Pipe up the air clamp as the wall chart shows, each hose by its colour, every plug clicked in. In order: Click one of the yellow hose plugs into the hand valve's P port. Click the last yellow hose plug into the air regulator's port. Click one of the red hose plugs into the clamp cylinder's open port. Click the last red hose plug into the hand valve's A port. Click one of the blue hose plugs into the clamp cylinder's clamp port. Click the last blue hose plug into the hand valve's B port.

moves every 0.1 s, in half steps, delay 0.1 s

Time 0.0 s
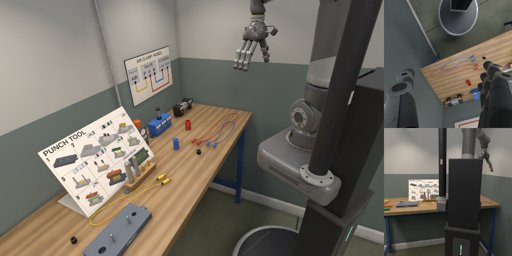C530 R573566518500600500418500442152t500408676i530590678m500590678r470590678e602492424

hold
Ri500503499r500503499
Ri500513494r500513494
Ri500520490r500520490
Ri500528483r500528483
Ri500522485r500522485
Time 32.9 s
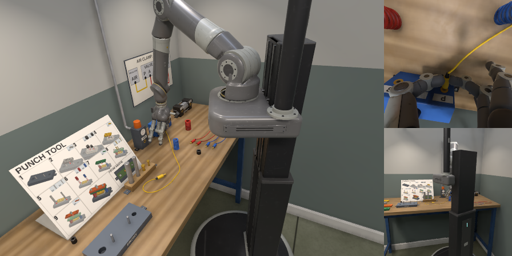C530 R450663530493599508464505407006t500481656i530594676m500511658r470608670e479501501

R481500503
R477498504500494502500
R471498503
R467500507502494500500
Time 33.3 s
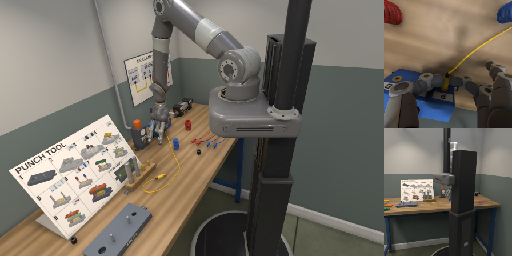C530 R449663530493599508467505406007t500481656i530594676m500511658r470608670e479501501

R464498508502492500500
R464498508500490500500
R465498507500490502500
R464498508502492502500
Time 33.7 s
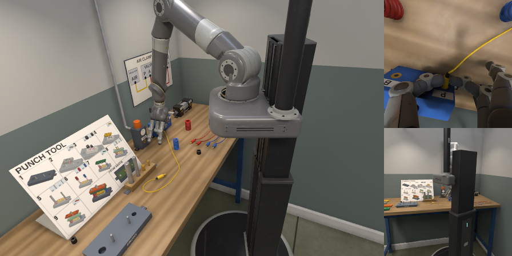C530 R447663531493599507470505405007t500481656i530594676m500511658r470608670e479502502

R465498507
R473498504
R484498501
R494498499
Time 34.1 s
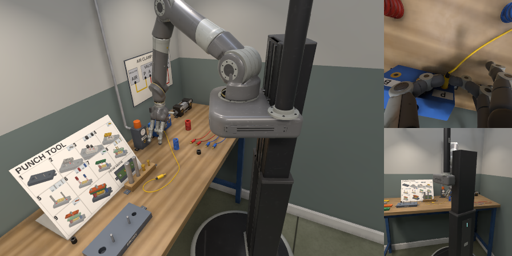C530 R447663531492599508471505404007t500481656i530594676m500511658r470608670e479502502

R500498498
R503498496
hold
R500500498
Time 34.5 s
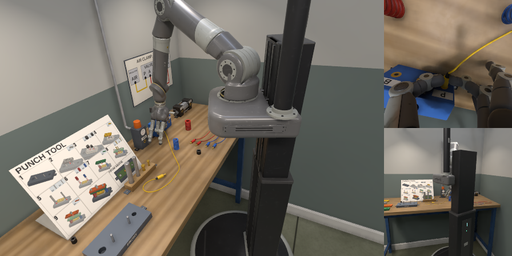C530 R448662531491599508472505404007t500481657i530594676m500511659r470608670e480501502

hold
hold
R503500496
hold
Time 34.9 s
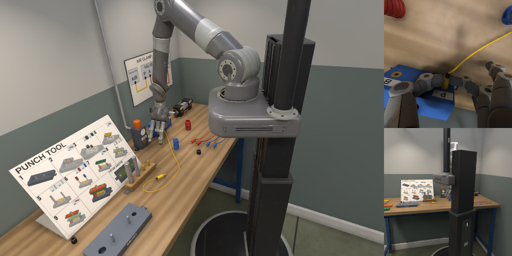C530 R448662531492599508473505404007t500481657i530594676m500511659r470608670e480501502

R503500494
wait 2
R502500498t500510494m500483490
R500500500t500499500m500499500
Rt500498500m500501500
R500500500t500497500m500502500
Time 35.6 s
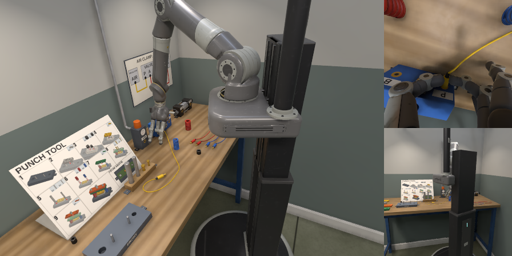C530 R448662531492599508473505404008t500480657i530594676m500511659r470608670e480501502

Rt500497500m500503499
Rt500493500i500509496m500510500r500505497
Rt500492500i500516492m500512500r500510492
Rt500493502i500521488m500508501r500510492
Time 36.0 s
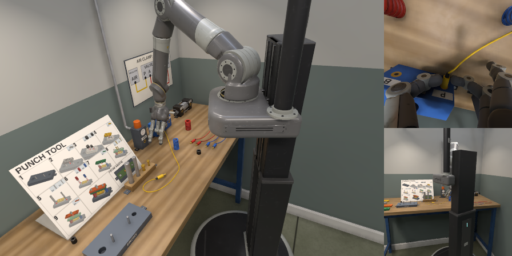C530 R448662531492599508474505404020t500475657i530599674m500518659r470609669e480501502

Rt500495502i500519488r500508494
Ri500514489
R500496500i500509493r500512490
R507484497t500499500r500509492
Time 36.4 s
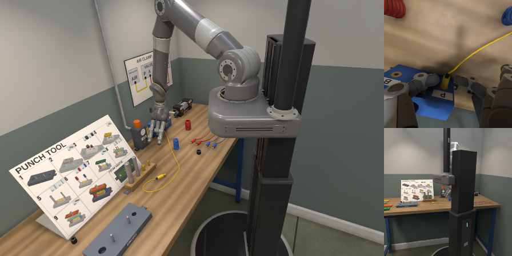C530 R448662531492599508473505404031t500469658i530620660m500524660r470617664e480501502

R515472492r500505495
R527462482t500503499i500500499r500503497
R533460469500498500500t500505500r500505496
R528472440500494502500t500505500i500502498r500505496
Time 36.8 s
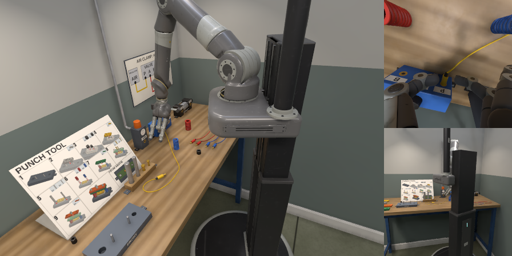C530 R452656528491599508474505404031t500470658i530622659m500524660r470620661e483496500

R516486411498488502500i500505496
R505496393498484502500i500505496
R500502383498482502500
R501504381497480504500
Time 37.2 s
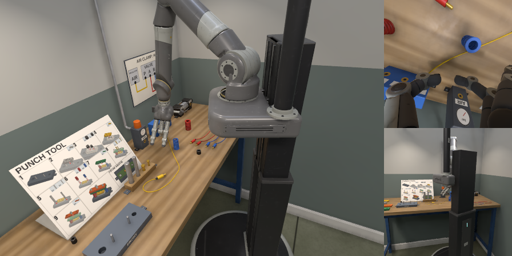C530 R455653508489599506483504401027t500474658i530625657m500524660r470623658e483488493

R500502383497480504500e471494451
R500502383497482504500e470496447
R501504381497482504500e467498442
R499504378497480504500e467502438
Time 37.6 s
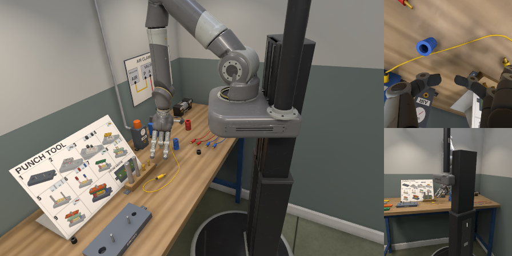C530 R455653481485599503498503400027t500474658i530624658m500524660r470623658e476487480

R501502381497480504500
R502502387497482504500
R501502391497484504500
R500504399498484502500
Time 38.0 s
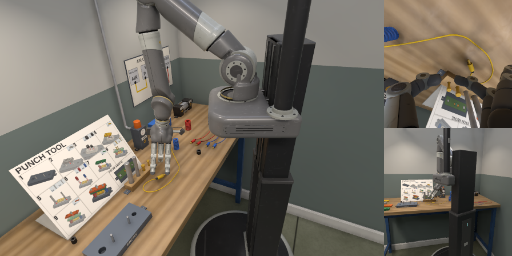C530 R456654455482598499512502401027t500474658i530623658m500524660r470623658e469487464

R500508413498486502500
R499522445498492502500e475526478
R499532480498496502500e473536506
R500522498
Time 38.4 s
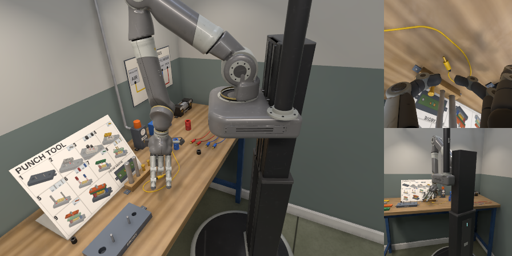C530 R456657439481598497520501402027t500474658i530623658m500524660r470623658e463490451

R500506500
hold
hold
hold
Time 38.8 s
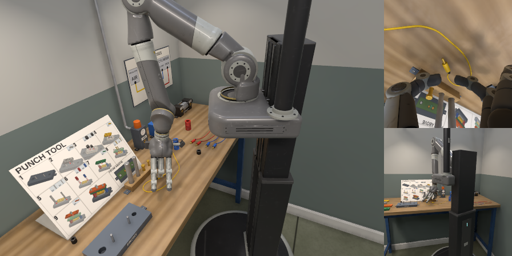C530 R456659439481598496521500402027t500474658i530623658m500524660r470623658e461493452

hold
hold
R500516502500508500500
R497534504500518500500
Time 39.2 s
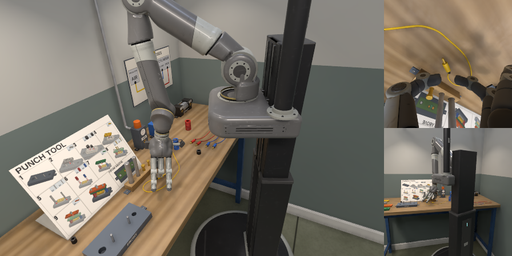C530 R455660439481598496520500402027t500474658i530623658m500524660r470623658e461493452

R495540503500516500500
R498536502500510500500
R500526500500506500500
R500518500
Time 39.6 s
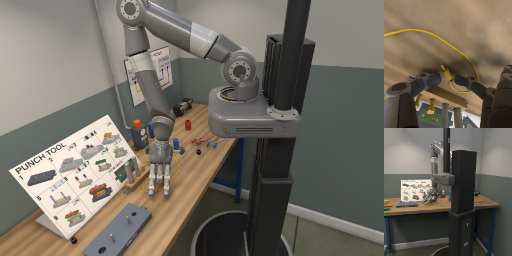C530 R455668440481598498509500400027t500474658i530623658m500524660r470623658e456502452

R502516500
R500514500
Ri500502499
hold
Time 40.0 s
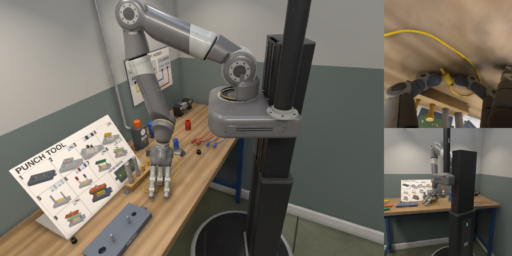C530 R455670440481598498509499400026t500474657i530625657m500524659r470623658e454505453

Ri500499501m500498500r500501499
Rt500502499i500495504m500495498r500498501
Rt500504498i500493506m500492497r500494505
Rt500504499i500493506r500492507
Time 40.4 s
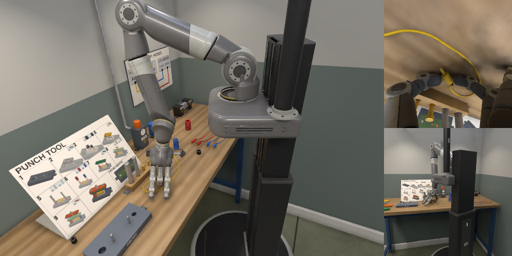C530 R455671440481598498509500400022t500475657i530626656m500521658r470620661e454505453

Rt500502502i500499501m500499503r500507494
R500504500502500500500t500502502m500499503
R500506500t500503502m500498503
Rt500499501m500501501r500503497
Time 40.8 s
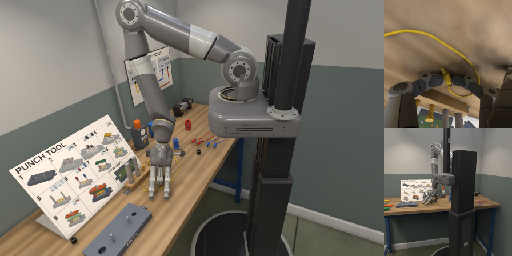C530 R455671440481598497509499400016t500478657i530626656m500517659r470623659e454506454

Rt500506497i500495504m500489494r500499501
Rt500514493i500493506m500477486r500495504
Rt500519489m500470479r500493506
Rm500474482r500492506
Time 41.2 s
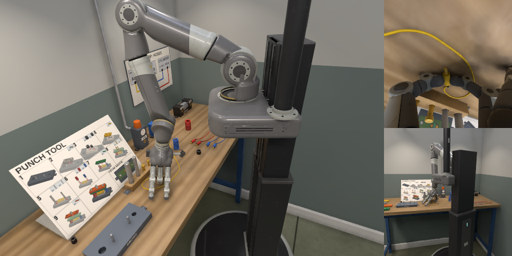C530 R455671440482598497509499400008t500481655i530626656m500513657r470621660e454506454

Rt500519491i500493506m500471481r500492506
Rr500492506
Ri500493506m500471480r500492505
Ri500493506m500470479r500492505
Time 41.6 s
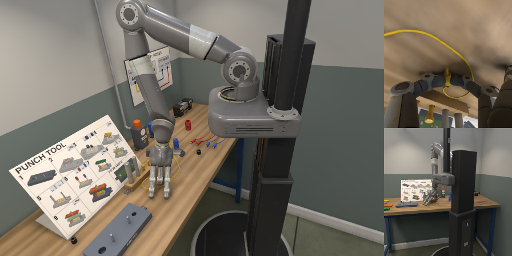C530 R455671440482598497509498400007t500483655i530625657m500513658r470612667e454506455

Ri500493506m500470478r500492505
Ri500493506r500492505
hold
R500504502i500493506r500492505
